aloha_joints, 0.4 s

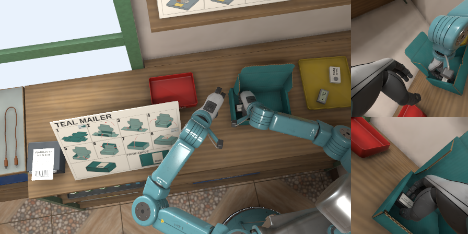R joints 74 -5 -71 71 21 -88 72, 589 63 829, 0 0 -100, 100 -10 0, 36, tips 15 22 124, 21 73 125, 4 73 125. L joints 59 52 -33 117 63 -62 13, 563 194 989, 28 -20 -94, -76 55 -34, 47, tips 15 -16 124, 21 -78 125, 4 -78 125. Torso joints 230. Base. Camera 160 400 2196, 30 -5 -95, -17 -99 0
[1.025, 0.911, -0.583, 2.038, 1.101, -1.090, 0.219, 0.49, 0.015, -0.016, 0.124, 0.021, -0.078, 0.125, 0.004, -0.078, 0.125, 1.286, -0.079, -1.242, 1.239, 0.373, -1.531, 1.253, 0.38, 0.015, 0.022, 0.124, 0.021, 0.073, 0.125, 0.004, 0.073, 0.125, 0.230, 0.000, 0.000, 0.000]

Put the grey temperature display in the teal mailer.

[1.026, 0.911, -0.583, 2.039, 1.102, -1.091, 0.219, 0.49, 0.015, -0.016, 0.124, 0.021, -0.077, 0.125, 0.004, -0.078, 0.125, 1.296, -0.069, -1.255, 1.270, 0.369, -1.541, 1.273, 0.44, 0.015, 0.018, 0.124, 0.021, 0.076, 0.125, 0.004, 0.076, 0.125, 0.229, 0.000, 0.000, 0.000]
